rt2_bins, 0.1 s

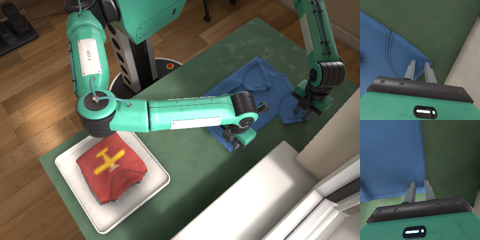R 658 -148 14, 1 1 -100, 100 -6 1, 23. L 751 108 14, 1 -1 -100, 100 -6 1, 25. Base. Camera 834 -524 846, -38 32 -87, 69 72 -3

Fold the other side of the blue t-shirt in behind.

0 127 128 128 129 128 128 209 127 128 128 128 128 128 209 128 128 128
